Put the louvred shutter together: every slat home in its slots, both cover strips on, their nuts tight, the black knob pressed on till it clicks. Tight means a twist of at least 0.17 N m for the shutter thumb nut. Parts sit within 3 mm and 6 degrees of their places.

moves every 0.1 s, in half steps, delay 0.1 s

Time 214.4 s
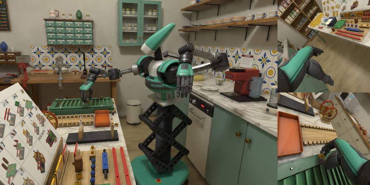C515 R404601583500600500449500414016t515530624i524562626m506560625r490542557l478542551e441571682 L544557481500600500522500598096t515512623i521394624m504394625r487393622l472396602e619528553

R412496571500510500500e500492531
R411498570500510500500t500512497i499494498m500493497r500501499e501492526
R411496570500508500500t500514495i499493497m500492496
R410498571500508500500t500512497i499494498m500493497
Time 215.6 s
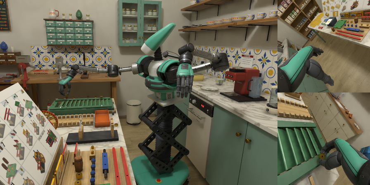C515 R354602623501600499434500425015t514530624i524561625m507560625r490543556l478542551e440564684 L544557481500600500522500598096t515512623i521394624m504394625r487393622l472396602e619528553

hold
R500500500
hold
hold
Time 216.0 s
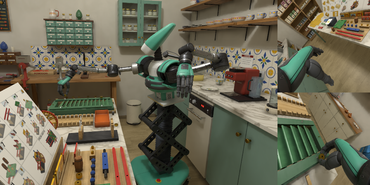C515 R352602625500600500434500425015t514530624i524561625m507560625r490543556l478542551e440563682 L544557481500600500522500598096t515512623i521394624m504394625r487393622l472396602e619528553

R501502498502502501500
R501506498502502504500
R504508498503500507500
R505510496504500509500
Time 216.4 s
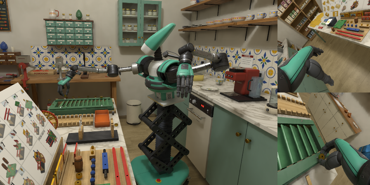C515 R352603624499600501434500425015t514530624i524561625m507560625r490543556l478542551e440564683 L544557481500600500522500598096t515512623i521394624m504394625r487393622l472396602e619528553

R505510496503500507500
R504512498
R500512500
R500510500t502516495m499491496
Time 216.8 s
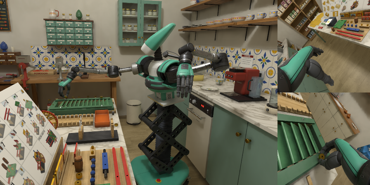C515 R352605624495600503434499425015t514530624i524561625m507560625r490543556l478542551e440566685 L544557481500600500522500598096t515512623i521394624m504394625r487393622l472396602e619528553

R500508500
R502510501
R499512502t501513496i499494498m500492497
R500512500t500510497i499495498m500494497e501498503
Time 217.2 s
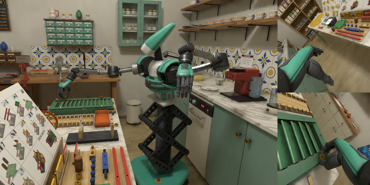C515 R352607624495600502434498425015t515531624i524562625m506560625r490543556l478542551e440567685 L544557481500600500522500598096t515512623i521394624m504394625r487393622l472396602e619528553

R502510501
R500498500t500513496i499494498m499493497
R499498502t501514496m500492497
hold
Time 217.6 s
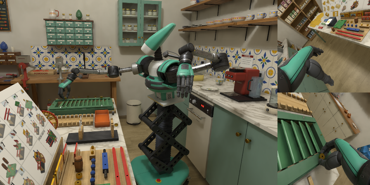C515 R352608624495600502434499425015t515531624i524562625m506560625r490543556l478542551e440566685 L544557481500600500522500598096t515512623i521394624m504394625r487393622l472396602e619528553

Rm500492497
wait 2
R502500501500516500500t499511497m499493497
R502502501500532500500t499510498i499495499m500494498
R501502503500540500500
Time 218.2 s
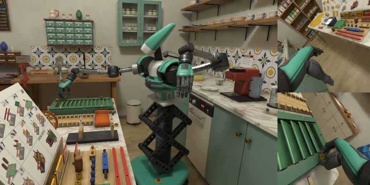C515 R352608624495600503431499427015t515531624i524562625m506560625r490543556l478542551e440566686 L544557481500600500522500598096t515512623i521394624m504394625r487393622l472396602e619528553

R501502503500540500500t501511497m500493497
R501504503500540500500t501513496i498494498m499491496
R501504503500542500500t502514496i498492498
R501504503501542498500t502515495i498492497m499490496
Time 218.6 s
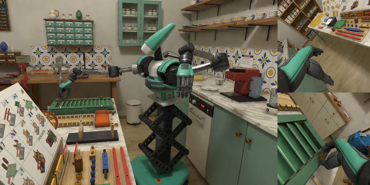C515 R352608624495600503414498449015t514531624i524562625m506560625r490543556l478542551e441567688 L544557481500600500522500598096t515512623i521394624m504394625r487393622l472396602e619528553

R501502503501538498500t501511497i499494498m500493497
R501502503496526495500t500504499i500498499m500498499
R501500505491510495500t499499500i500501500m500501500
R503502525493502496500t500498500i500501500m500501500
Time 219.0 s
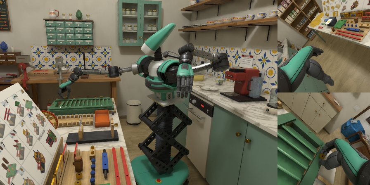C515 R352608624497600503404498472016t515531624i524563625m506561625r490543556l478542551e440567686 L544557481500600500522500598096t515512623i521394624m504394625r487393622l472396602e619528553

R503504542498498496500t500497500i500501500m500501500
R484502530499490497500t500497500i499500500m500502500
R471500498500478500500t500497500i499499499m500504500
R488496451500472500500m500505500r500499502l500499501
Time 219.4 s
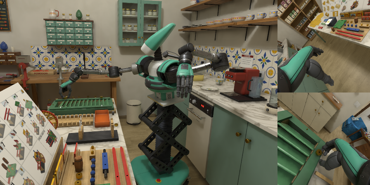C515 R351609629500600500404500471021t515528624i524567626m506562625r490543556l478542551e441567690 L544557481500600500522500598096t515512623i521394624m504394625r487393622l472396602e619528553

R522498425500472500500r500498504l501498503
R544498447499472502500l501497504
R544498494499472502500t504504500
R505498550500474500500t501501500r500500502l501499503
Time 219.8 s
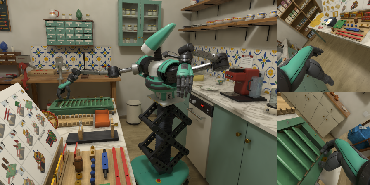C515 R352608620500600500411500455029t513524624i524567625m506567625r490541558l478540553e440567684 L544557481500600500522500598096t515512623i521394624m504394625r487393622l472396602e619528553

R465498572500472500500r500500502l500500502
R442500549500474500500l500500502
R455500501500474500500r500500502l500500502
R506498452500472500500r500500502
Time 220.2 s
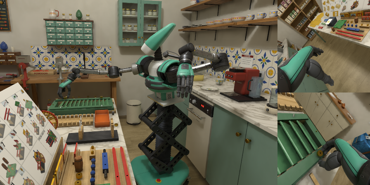C515 R350608628500600500422500437028t515526624i524569625m506568625r490541561l479539557e440567686 L544557481500600500522500598096t515512623i521394624m504394625r487393622l472396602e619528553

R549498439502474501500r500500502l500500502
R561498469501482503500r500500502
R542498507t504504500r500500502
R490500550
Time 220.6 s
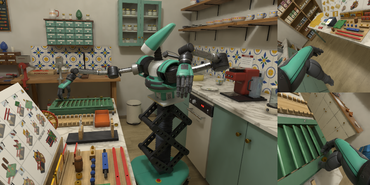C515 R355608619499600501434500425028t514525624i524568625m506568625r490541564l478539559e440568683 L544557481500600500522500598096t515512623i521394624m504394625r487393622l472396602e619528553

R447500559t501500500r500499501
R434500535
R455500496
R500498462
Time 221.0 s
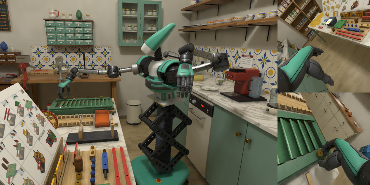C515 R349608628500600500434500425028t515526624i524569625m506568625r490540565l478539559e440565681 L544557481500600500522500598096t515512623i521394624m504394625r487393622l472396602e619528553

R535498454
R553500460e503532556
R552500485t504503500
R532502517t503505500
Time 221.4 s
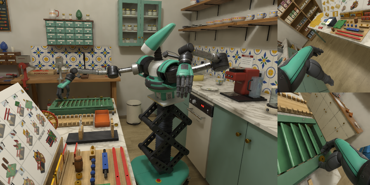C515 R353608621499600500434500425031t513522625i524568625m506568625r490540566l478539559e440566681 L544557481500600500522500598096t515512623i521394624m504394625r487393622l472396602e619528552

R483500551t501501500
R445498556
R436498531t500499500
R460500492
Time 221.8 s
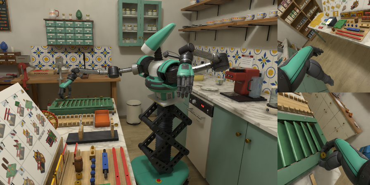C515 R352608626499600500434499425029t515526625i524570626m506569626r490540566l478539559e440566685 L545557481500600500521500598096t515512623i521394624m504394625r487393622l472396602e619528553

R503498460
R538498453
R553502462
R551502486t505503500
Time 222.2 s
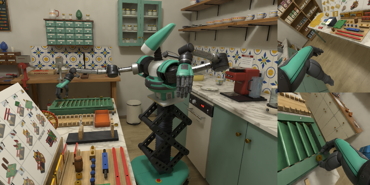C515 R350608622499600501434500425030t511523625i524568625m506568625r490540566l478539559e440564678 L544557481500600500522500598096t515512623i521394624m504394625r487393622l472396602e619528552

R527500521t503504499
R479500553t500501500
R443498554
R438500528
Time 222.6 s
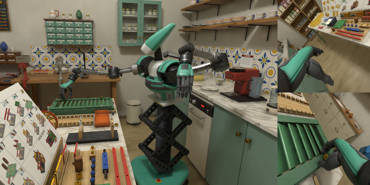C515 R357608622499600500434499425028t516526624i524568625m506569626r490540566l478539559e441568687 L544557481500600500522500598096t515512623i521394624m504394625r487393622l472396602e619528553

R465500488
R507498458
R539498451
R552500464e503528556
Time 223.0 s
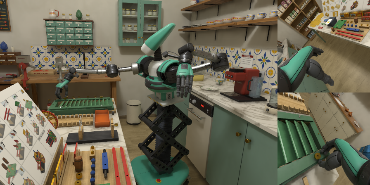C515 R348608624500600500434500425028t514525625i524568625m506568625r490540566l478539559e440563676 L544557481500600500522500598096t515512623i521394624m504394625r487393622l472396602e619528553

R550500491498500499500t505504499
R524500526t503504499
R474500554t501501500
R441498551
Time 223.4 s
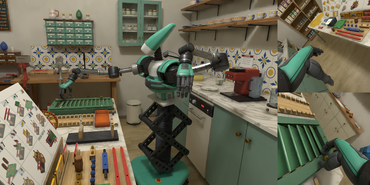C515 R357608622499600500434500425027t515526624i524568625m506568625r490540566l478539559e441568687 L544557481500600500522500598096t515512623i521394624m504394625r487393622l472396602e619528553

R439500524
R469500486
R512498458
R541498452
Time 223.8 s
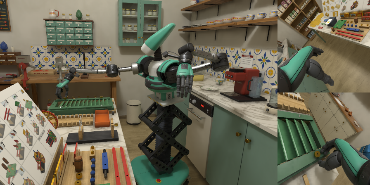C515 R348609627500600500434500425027t515526624i524568625m506568625r490540566l478539559e439562676 L544557481500600500522500598096t515512623i521394624m504394625r487393622l472396602e619528553

R553500467
R549500492
R517502529
R470500557
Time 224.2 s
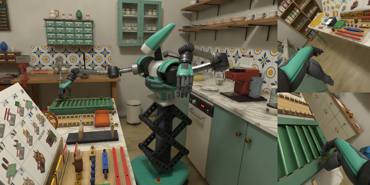C515 R355608620499600500434500425028t514524625i524568625m506568625r490540566l478539559e441568685 L544557481500600500522500598096t515512623i521394624m504394625r487393622l472396602e619528553

R439498550
R440498517
R472500481
R515498456
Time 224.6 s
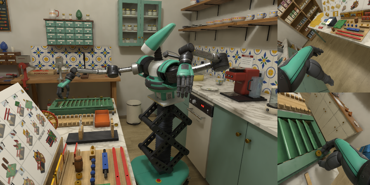C515 R348608628500600500434500425028t515525625i524568625m506568625r490540566l478539559e440564679 L544557481500600500522500598096t515512623i521394624m504394625r487393622l472396602e619528553

R545500453
R554500470e505530561
R547500496
R513500532
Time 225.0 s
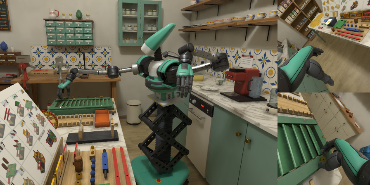C515 R354608620499600500434500425029t514524625i524568625m506568625r490540566l478539559e440567682 L544557481500600500522500598096t515512623i521394624m504394625r487393622l472396602e619528553

R466500556
R438498549
R441500516
R476500485
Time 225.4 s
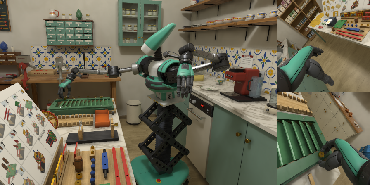C515 R351608627500600500434500425029t515525625i524571626m506568625r490540566l478539559e440565683 L545557481500600500521500598096t515512623i521394624m504394625r487393622l472396602e619528553

R518498474
R537498485
R527500493
hold
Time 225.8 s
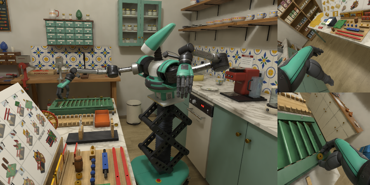C515 R351609624500600500434500425027t515526625i524568625m506568625r490540566l478539559e440565681 L544557481500600500522500598096t515512623i521394624m504394625r487393622l472396602e619528552

hold
hold
hold
hold
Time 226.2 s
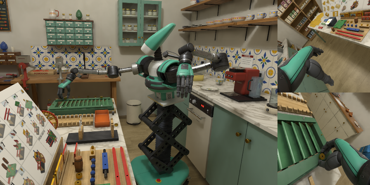C515 R352609624500600500434500425027t515526625i524568625m506568625r490540566l478539559e440566683 L544557481500600500522500598096t515512623i521394624m504394625r487393622l472396602e619528553

R502498501
R502496501
hold
hold
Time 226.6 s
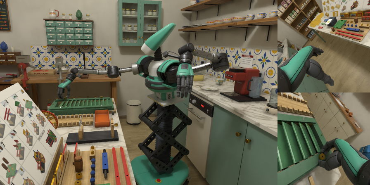C515 R352608624500600500434500425027t515526625i524568625m506568625r490540566l478539559e440566683 L544557481500600500522500598096t515512623i521394624m504394625r487393622l472396602e619528553

hold
R491502523
R480502537
R469502521
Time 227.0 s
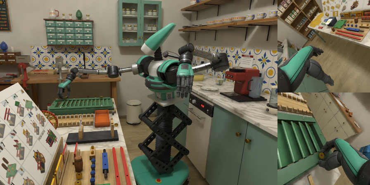C515 R352608625500600500434500425027t515526625i524568625m506568625r490540566l478539559e440566683 L544557481500600500522500598096t515512623i521394624m504394625r487393622l472396602e619528553

R472500488
R504498458
R538498448
R554502461e504532559
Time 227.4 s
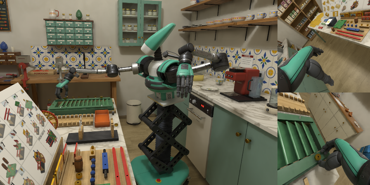C515 R349608623500600500434500425028t513525625i524568625m506568625r490540566l478539559e440562675 L544557481500600500522500598096t515512623i521394624m504394625r487393622l472396602e619528553

R551502486500500500500
R529502522t503504499
R480500551t500501500
R444498553
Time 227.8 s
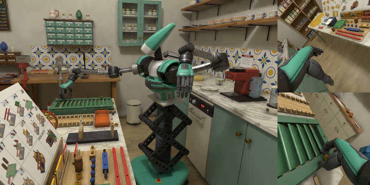C515 R357608622499600500434500425028t516526624i524568625m506570626r490540566l478539559e441568687 L544557481500600500522500598096t515512623i521394624m504394625r487393622l472396602e619528553

R437500527
R465500488
R509498459
R542498451
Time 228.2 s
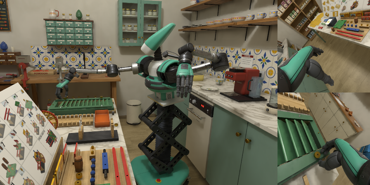C515 R348609625500600500434500425027t515526625i524568625m506568625r490540566l478539559e440562676 L544557481500600500522500598096t515512623i521394624m504394625r487393622l472396602e619528553

R554502465
R550500491t505503499
R518500528
R471500555t501501500
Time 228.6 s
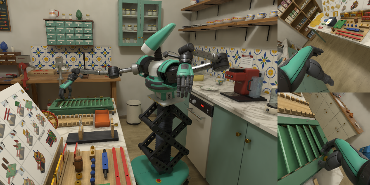C515 R357608621499600501434500425027t515526624i524568625m506568625r490540566l478539559e441567685 L544557481500600500522500598096t515512623i521394624m504394625r487393622l472396602e619528553

R439498550
R441500520
R474500482
R515498456
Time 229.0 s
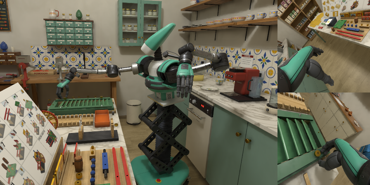C515 R348609627500600500434500425027t515526625i524568625m506568625r490540566l478539559e440564679 L544557481500600500522500598096t515512623i521394624m504394625r487393622l472396602e619528553

R546498451e503524542
R554500470t501500500
R548500499t505504499
R509502536t501502499
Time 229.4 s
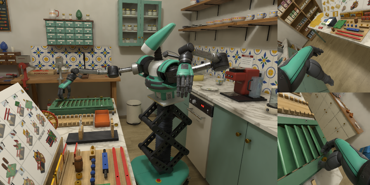C515 R355608620499600501434500425028t514525625i524568625m506568625r490540566l478539559e440566683 L544557481500600500522500598096t515512623i521394624m504394625r487393622l472396602e619528553

R462500559
R437498546m500499500
R444500511
R481498474t500499501
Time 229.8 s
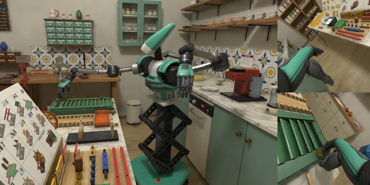C515 R349609628500600500434500425028t515526624i524569625m506568625r490540566l478539559e440565683 L544557481500600500522500598096t515512623i521394624m504394625r487393622l472396602e619528553

R524498454
R551500451
R555500475
R541500506t504504499
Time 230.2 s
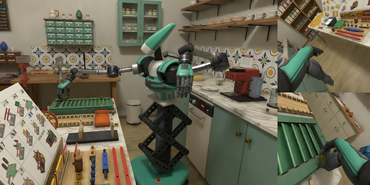C515 R354609620500600501434500425030t514523625i524568625m506568625r490540566l478539559e440565680 L544557481500600500522500598096t515512623i521394624m504394625r487393622l472396602e619528552

R497500543t501502499
R453498558
R436498540
R450500502
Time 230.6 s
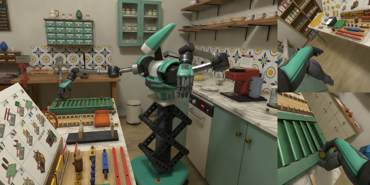C515 R351608627500600500434500425029t515526624i525571626m507570626r490540566l478539559e440567686 L545557481500600500521500598096t515512623i521394624m504394625r487393622l472396602e619528553

R492498467
R530496450
R552500457e502530558
R553500478
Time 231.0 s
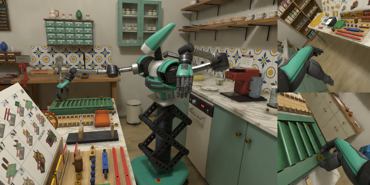C515 R351609622500600501434501425030t511523624i524568625m506568626r490540566l478539559e440564678 L544557481500600500522500598096t515512623i521394624m504394625r487393622l472396602e619528552

R537500513
R491498546
R447496557
R435498533
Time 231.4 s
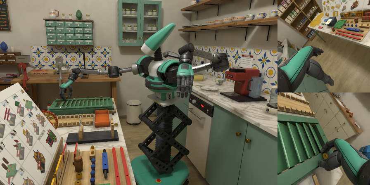C515 R355608625499600500434500425030t515526624i524568625m507573627r490540566l478539559e441567688 L545557481500600500521500598096t515512623i521394624m504394625r487393622l472396602e619528553

R455498496m500496499
R499498460m500499500
R536498449
R556500459
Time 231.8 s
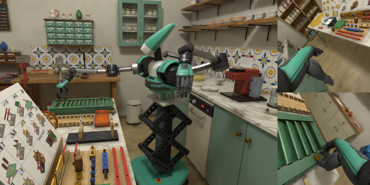C515 R349609624500600501434500425028t514525624i524568625m506567625r490540566l478539559e439562676 L544557481500600500522500598096t515512623i521394624m504394625r487393622l472396602e619528553

R552498485
R527500521t502502500
R478500552
R443498554
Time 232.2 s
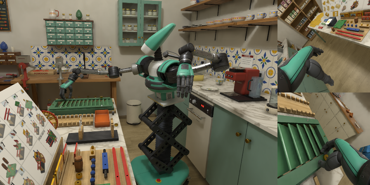C515 R357608622499600500434500425028t515526624i524568625m507570626r490540566l478539559e441568687 L544557481500600500522500598096t515512623i521394624m504394625r487393622l472396602e619528553

R436498529m499496498
R462500493
R507498474
R534498479e504522551
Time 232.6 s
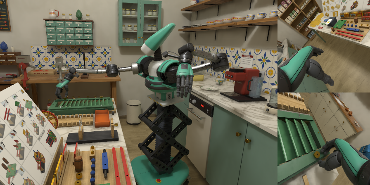C515 R347609626501600500434500425027t515526624i524568625m506568625r490540566l478539559e439562676 L544557481500600500522500598096t515512623i521394624m504394625r487393622l472396602e619528553

R533500492e503520553
R515500498e502504520
hold
hold
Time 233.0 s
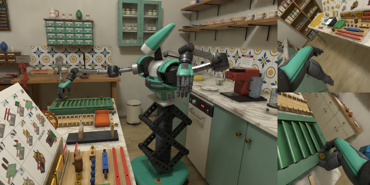C515 R352608624499600500434500425027t515526624i524568625m506568625r490540566l478539559e440565684 L544557481500600500522500598096t515512623i521394624m504394625r487393622l472396602e619528553

hold
hold
R502498501500502500500
R503500502500506500500t500502500i500498500m500498500
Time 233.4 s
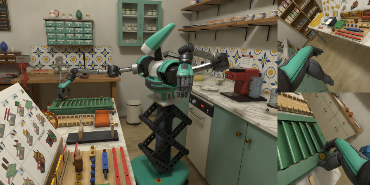C515 R352609624500600500434500425027t515526624i524568625m506568625r490540566l478539559e440565683 L544557481500600500522500598096t515512623i521394624m504394625r487393622l472396602e619528553

Rt500504500i500496500m500496500
R502502501i500496500
R500502500t499504500i500496500m500501500
Rt499504500i500496500
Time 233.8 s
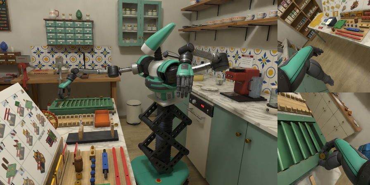C515 R353609624500600500432500427021t516529624i524564625m506566625r490540566l478539559e440565685 L544557481500600500522500598096t515512623i521394624m504394625r487393622l472396602e619528553

R500500500500502500500i500501500
R500500500500506500500t500504500i500501500
R500500500500518500500t501509498i499494499m500495499
R500500500498530499500t502516494i498490497m500492497r500500497l501501497
